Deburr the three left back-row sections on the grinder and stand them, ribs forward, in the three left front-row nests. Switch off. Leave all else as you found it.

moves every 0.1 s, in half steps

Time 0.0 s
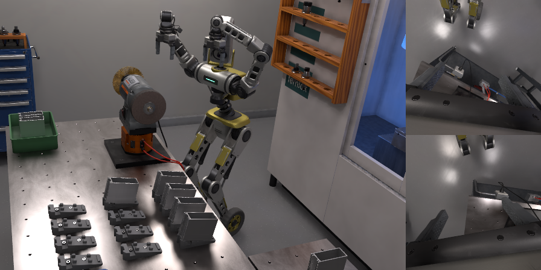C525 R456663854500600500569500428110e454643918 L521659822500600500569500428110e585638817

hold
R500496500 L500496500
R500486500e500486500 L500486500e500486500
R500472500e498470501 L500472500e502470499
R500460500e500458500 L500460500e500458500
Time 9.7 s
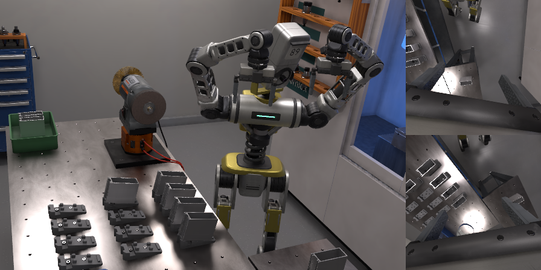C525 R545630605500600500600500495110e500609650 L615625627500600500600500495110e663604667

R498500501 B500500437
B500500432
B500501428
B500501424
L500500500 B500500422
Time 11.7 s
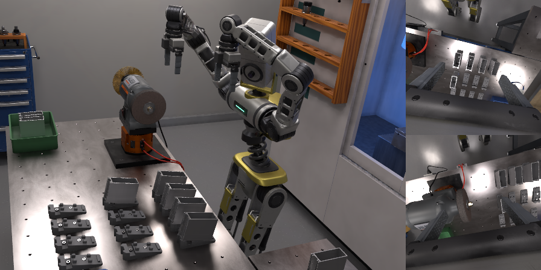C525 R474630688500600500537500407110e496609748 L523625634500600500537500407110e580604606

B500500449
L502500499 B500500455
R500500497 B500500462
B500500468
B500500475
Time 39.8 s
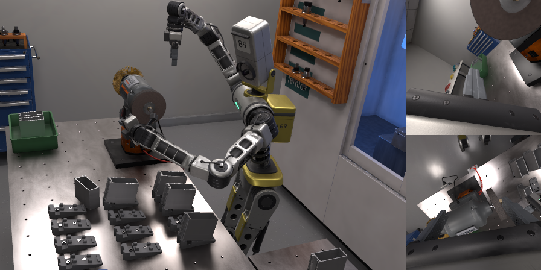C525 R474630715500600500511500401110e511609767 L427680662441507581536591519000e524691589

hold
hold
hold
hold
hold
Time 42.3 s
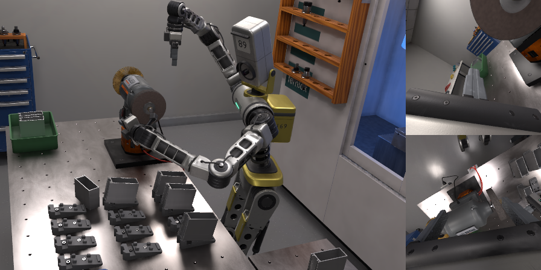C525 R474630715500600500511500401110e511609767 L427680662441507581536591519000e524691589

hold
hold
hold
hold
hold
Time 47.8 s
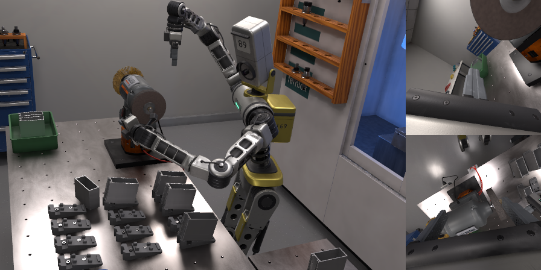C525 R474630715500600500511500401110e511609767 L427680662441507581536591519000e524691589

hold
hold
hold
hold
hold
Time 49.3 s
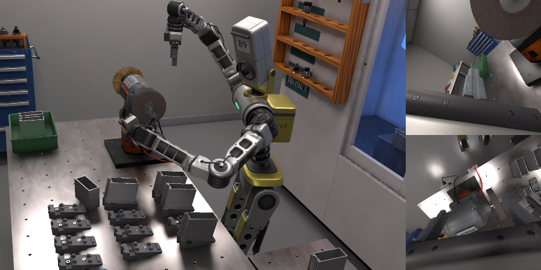C525 R474630715500600500511500401110e511609767 L427680662441507581536591519000e524691589

hold
hold
hold
hold
hold
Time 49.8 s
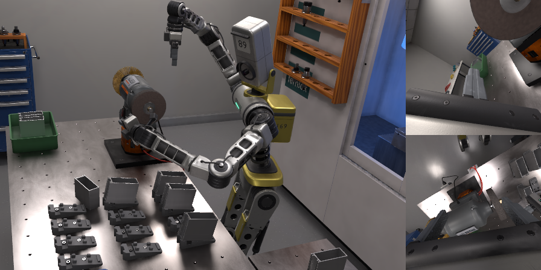C525 R474630715500600500511500401110e511609767 L427680662441507581536591519000e524691589

hold
hold
hold
hold
hold
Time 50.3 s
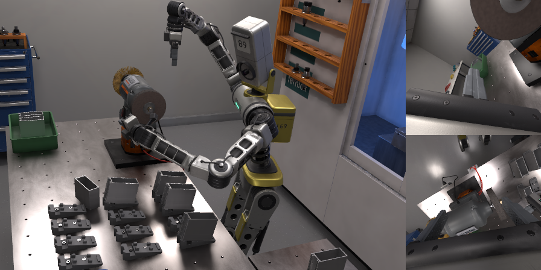C525 R474630715500600500511500401110e511609767 L427680662441507581536591519000e524691589

hold
hold
hold
B501500500
B503500500
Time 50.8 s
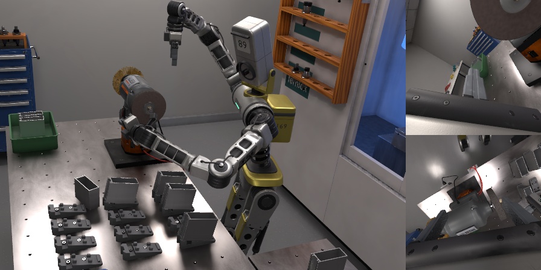C525 R474630715500600500511500401110e511609767 L427680662441507581536591519000e524691589

B505500500
B507500500
B508500500
B509500500
B510500500
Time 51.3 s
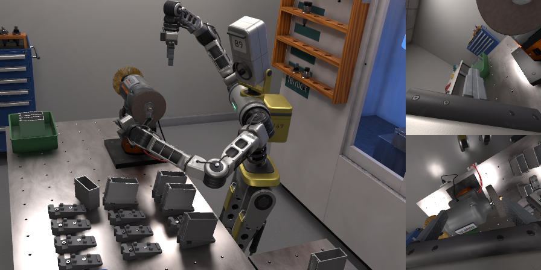C525 R470630714500600500511500401110e507609766 L423680661441507581536591519000e521691589

B510500500
B510500500
B509500500
B508500500
B507500500
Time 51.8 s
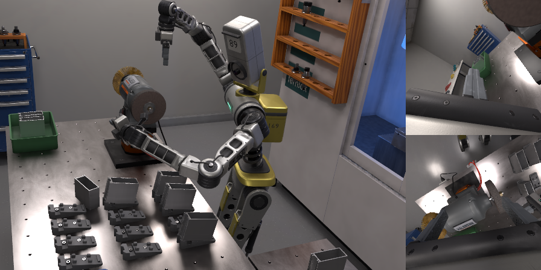C525 R465630714500600500511500401110e502609766 L418680661441507581536591519000e516691588

B506500500
hold
B501500500
hold
hold
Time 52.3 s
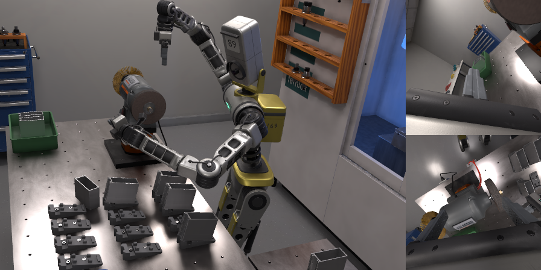C525 R464630714500600500511500401110e500609765 L417680661441507581536591519000e514691588

hold
hold
hold
hold
hold
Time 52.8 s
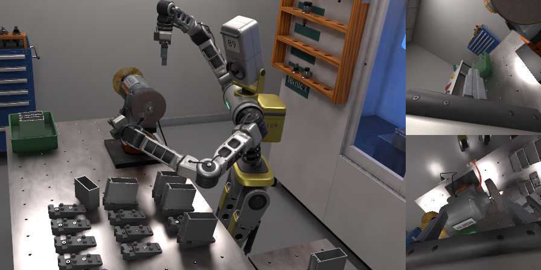C525 R464630714500600500511500401110e500609766 L417680661441507581536591519000e514691588

hold
hold
hold
hold
hold
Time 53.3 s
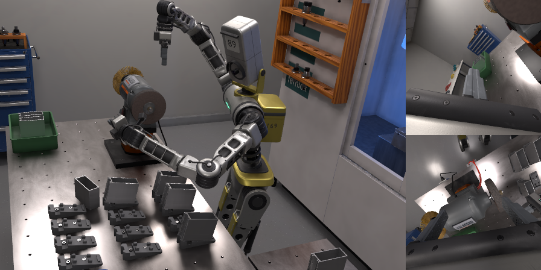C525 R463630714500600500511500401110e500609765 L417680661441507581536591519000e514691588

hold
hold
hold
hold
hold
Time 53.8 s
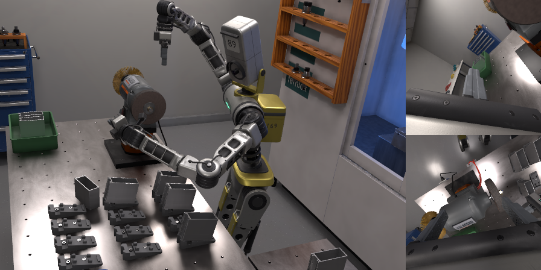C525 R464630714500600500511500401110e500609765 L417680661441507581536591519000e514691588

hold
hold
hold
hold
hold
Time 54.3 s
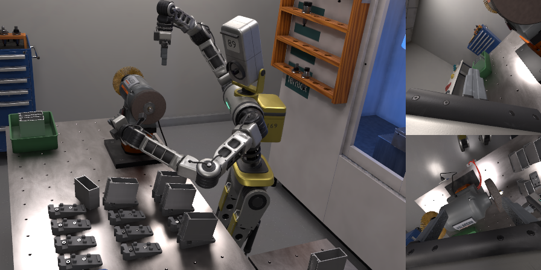C525 R464630714500600500511500401110e500609765 L417680661441507581536591519000e514691588

hold
hold
hold
hold
hold
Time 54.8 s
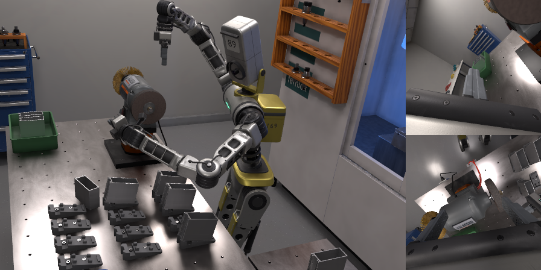C525 R464630714500600500511500401110e500609765 L417680661441507581536591519000e514691588

hold
hold
hold
hold
hold
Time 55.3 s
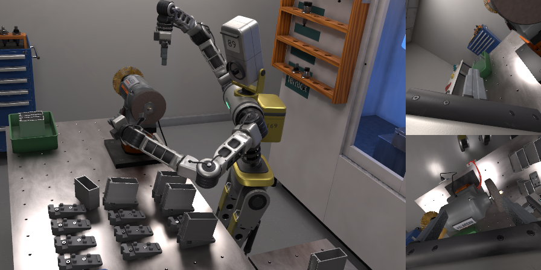C525 R464630714500600500511500401110e500609765 L417680661441507581536591519000e514691588

hold
hold
hold
hold
hold
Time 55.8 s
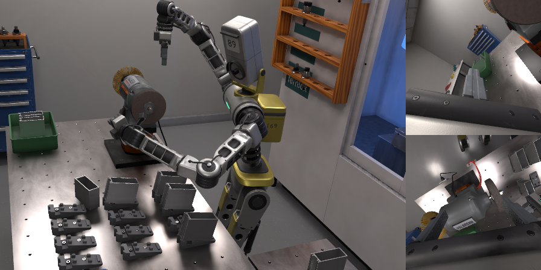C525 R464630714500600500511500401110e500609765 L417680661441507581536591519000e514691588

hold
hold
hold
hold
hold
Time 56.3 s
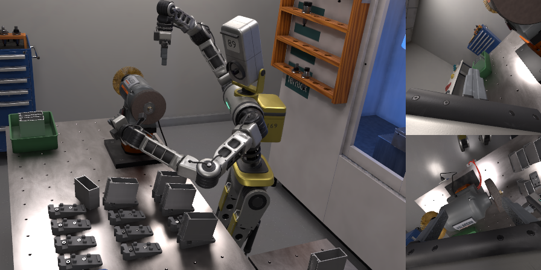C525 R464630714500600500511500401110e500609765 L417680661441507581536591519000e514691588

hold
hold
hold
hold
hold
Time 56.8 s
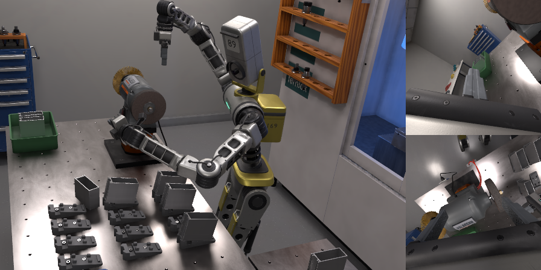C525 R464630714500600500511500401110e500609765 L417680661441507581536591519000e514691588

hold
hold
hold
hold
hold
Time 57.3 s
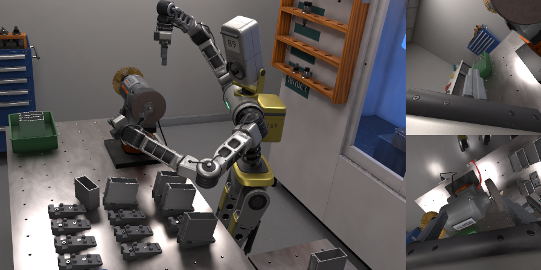C525 R464630714500600500511500401110e500609765 L417680661441507581536591519000e514691588

hold
hold
hold
hold
hold
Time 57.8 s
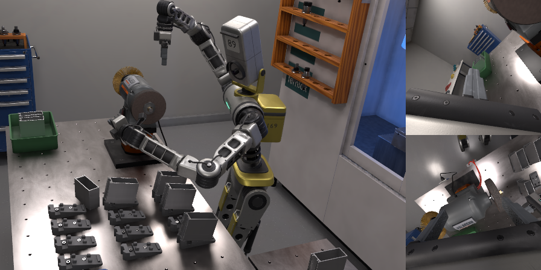C525 R464630714500600500511500401110e500609765 L417680661441507581536591519000e514691588

hold
hold
hold
hold
hold
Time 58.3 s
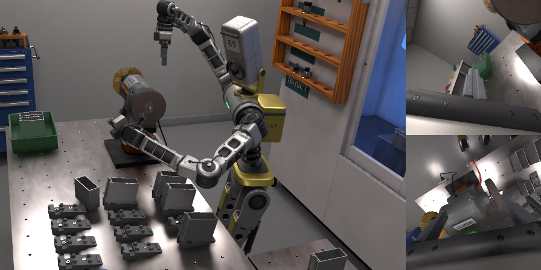C525 R464630714500600500511500401110e500609765 L417680661441507581536591519000e514691588

L494508492501496492540
L487516482502492483540
L481522472504488475540
L478528467503484468540
L476530465502484466540
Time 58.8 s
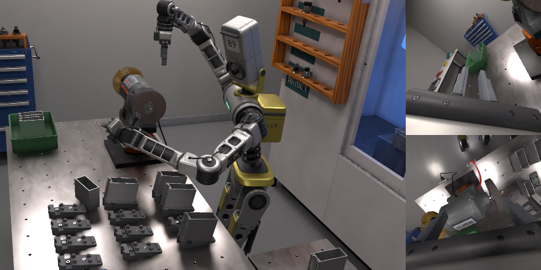C525 R464630714500600500511500401110e500609765 L412685654436518575552582525036e514686586

L478530464502484466540
L478532464505484466524
L478532464505482466500
L479534466502482466500
L480534467502484466500
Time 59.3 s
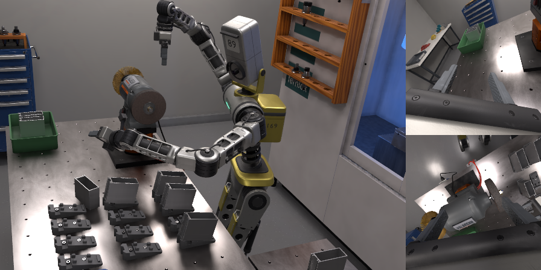C525 R463630714500600500511500401110e500609765 L407693646434535566569563536064e512679586

L480538467505484466500
L482540466505484466500
L485542466502484466500
L486544468502484466500
L487544470503482468500
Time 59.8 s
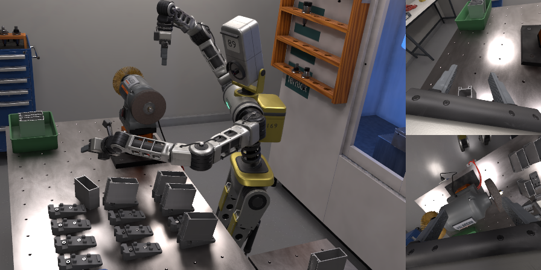C525 R464630714500600500511500401110e500609766 L402705636439555558579536550064e507675590

L486546468503482468500
L486548468502484466500
L487548470504484465500
L488548471505484466500
L490544470503484468500
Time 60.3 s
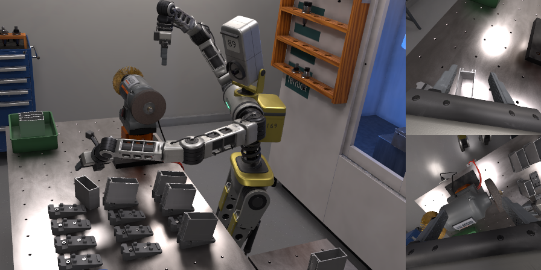C525 R463630714500600500511500401110e500609766 L399718628451570551578509562064e499675598

L491538474501488474500
L492526483501490482500
L497514492
L500504497
hold
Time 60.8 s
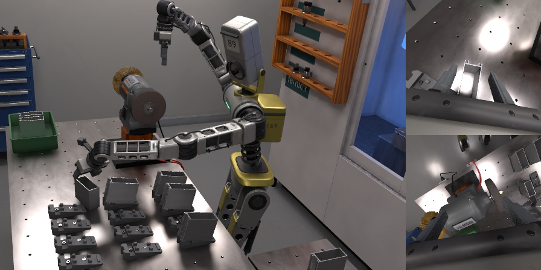C525 R464630714500600500511500401110e500609766 L398722625456575549574500567064e493675607

hold
hold
hold
hold
hold
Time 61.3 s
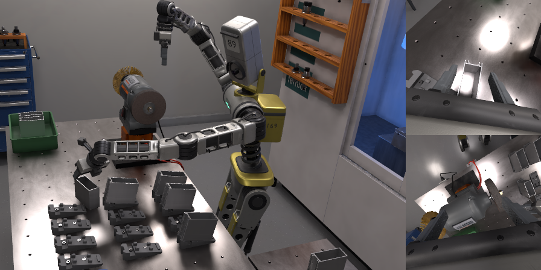C525 R464630714500600500511500401110e500609765 L398722625456575549574500567064e493675607

hold
hold
hold
hold
hold
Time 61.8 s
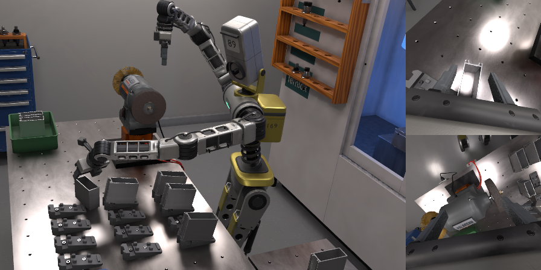C525 R464630714500600500511500401110e500609765 L398722625456575549574500567064e493675607

hold
hold
hold
hold
hold
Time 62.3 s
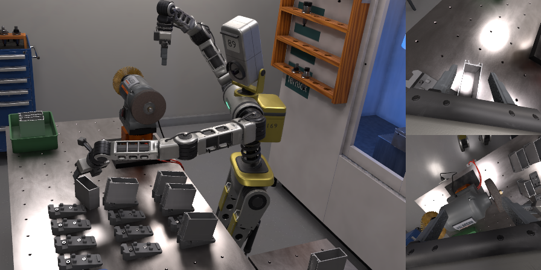C525 R463630714500600500511500401110e500609765 L398722625456575549574500567064e493675607

hold
hold
hold
hold
hold
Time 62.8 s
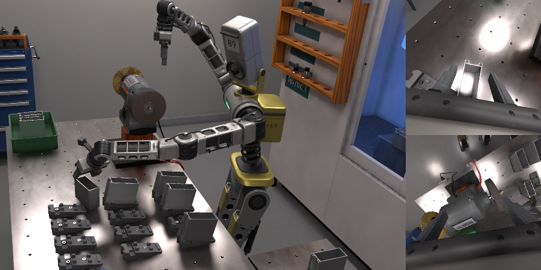C525 R464630714500600500511500401110e500609765 L398722625456575549574500567064e493675607

hold
hold
hold
hold
hold
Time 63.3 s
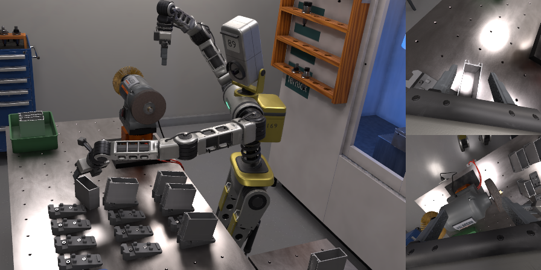C525 R464630714500600500511500401110e500609765 L398722625456575549574500567064e493675607

hold
hold
hold
hold
hold
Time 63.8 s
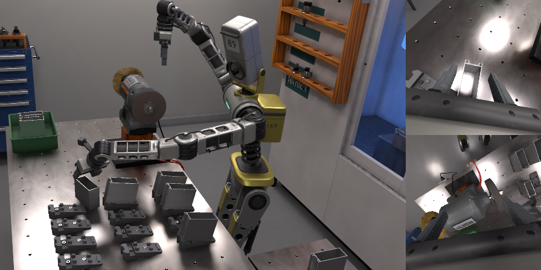C525 R464630714500600500511500401110e500609765 L398722625456575549574500567064e493675607

hold
hold
hold
hold
hold
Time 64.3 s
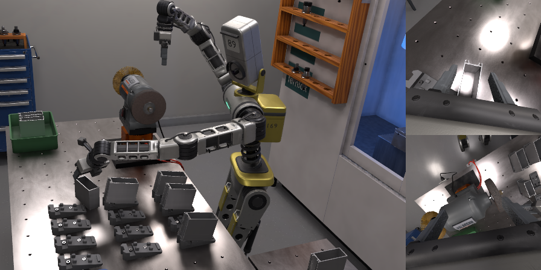C525 R464630714500600500511500401110e500609765 L398722625456575549574500567064e493675607

hold
hold
hold
hold
hold
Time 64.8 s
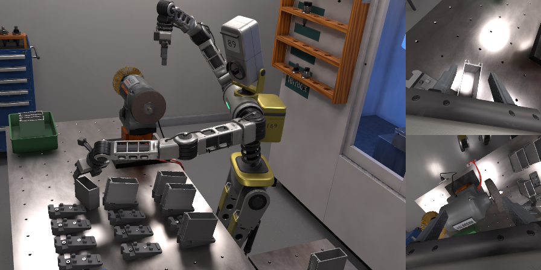C525 R463630714500600500511500401110e500609765 L398722625456575549574500567064e493675607

hold
hold
hold
hold
hold
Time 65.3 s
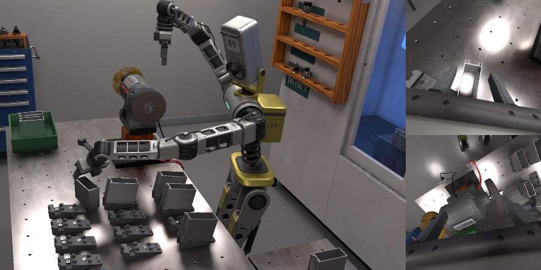C525 R463630714500600500511500401110e500609765 L398722625456575549574500567064e493675607

hold
L494524505
L488548511
L491558512499500498500
L494548505
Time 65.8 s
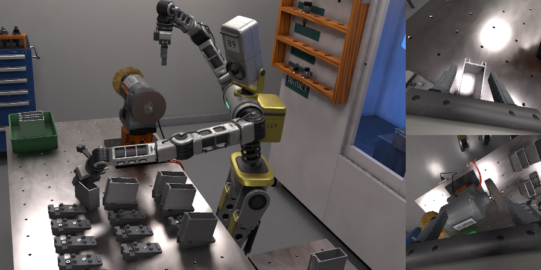C525 R463630714500600500511500401110e500609766 L396732627456576549574500567064e490679614

L498528501
hold
hold
hold
hold
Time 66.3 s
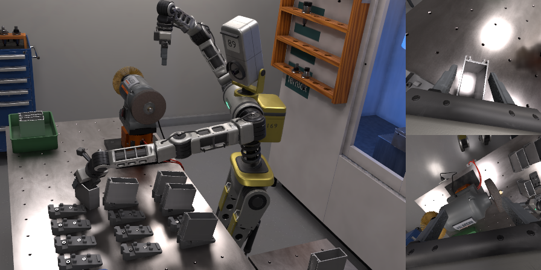C525 R464630714500600500511500401110e500609765 L396734627456576549574500567064e489680619

L500500500500500500460
L500500500500500500460
L500500500500500500460
L500500500500500500490
L500500500500500500490
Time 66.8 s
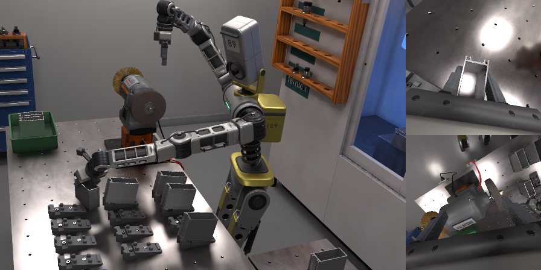C525 R463630714500600500511500401110e500609765 L396734627456576549574500567043e489680619

L500500500500500500490
L500490500
L500468500
L500442497
L502422493502500503500
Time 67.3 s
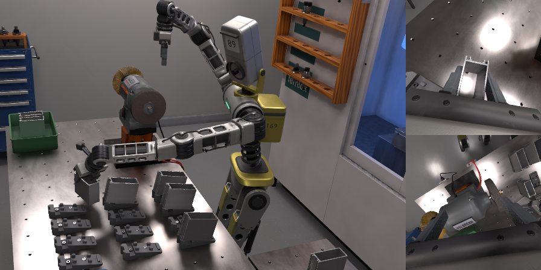C525 R463630714500600500511500401110e500609766 L396726626456575549574500567044e490678613

L507418482506498508500
L517432462514494515500
L525452446521492522500
L527470437524490525500e565516421
L527480437524490525500
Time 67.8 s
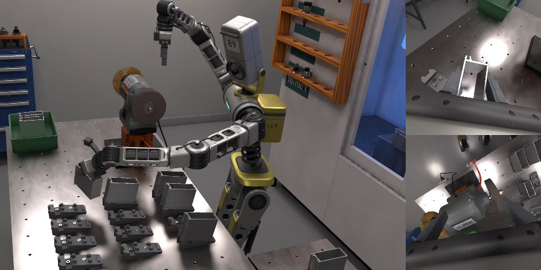C525 R463630713500600500511500401110e500609765 L401712614441559556569501572044e503676593

L527482437522490526500
L527482437522490526500
L527482437524490525500
L525484441521490522500
L521488454516492518500
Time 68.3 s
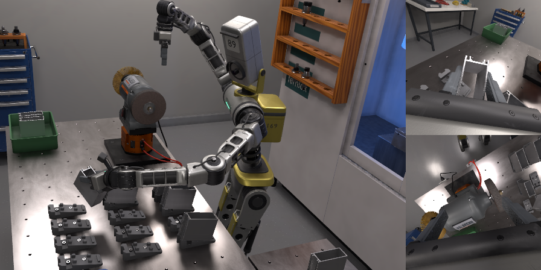C525 R463630713500600500511500401110e500609766 L408708598426532558562500579044e518684583

L513492470510496513500
L506496488
hold
hold
hold
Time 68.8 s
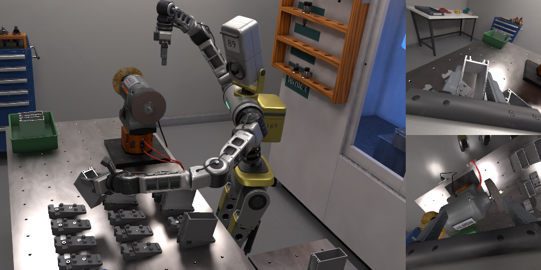C525 R463630714500600500511500401110e500609766 L409707595424528559561501579044e520686582

hold
hold
L501498502
hold
hold
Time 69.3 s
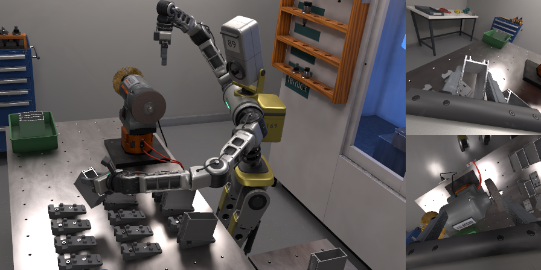C525 R463630714500600500511500401110e500609765 L409707595424528559561501579044e521686582

hold
hold
hold
hold
hold
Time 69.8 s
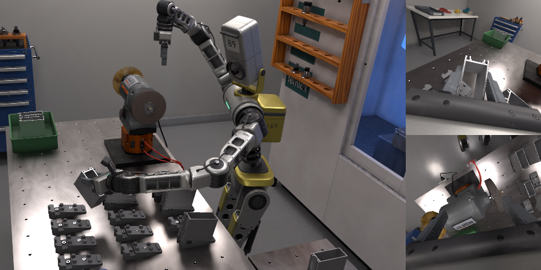C525 R463630714500600500511500401110e500609765 L409707595424528559561500579044e521686582

B499500500
B491500500
B478500500
L506496501 B469500500
B472500500
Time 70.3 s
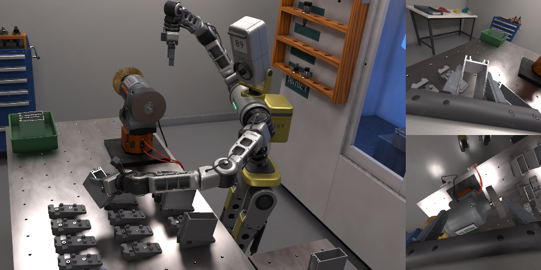C525 R473629715500600500511500401110e508609766 L419707596424528559561501579044e528686583

B485500500
hold
hold
hold
hold
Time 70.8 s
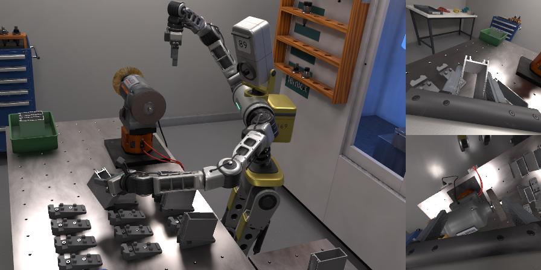C525 R474630715500600500511500401110e512609767 L420708597424528559561500579044e532686583

hold
hold
hold
hold
hold
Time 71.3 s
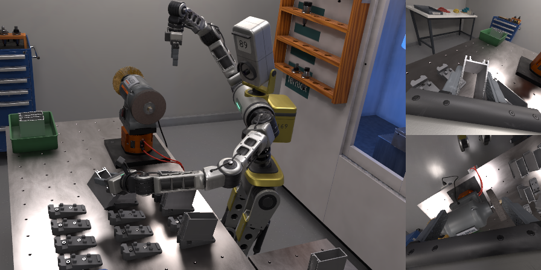C525 R475630715500600500511500401110e512609767 L421707597424528559561501579044e532686583

hold
hold
hold
hold
hold
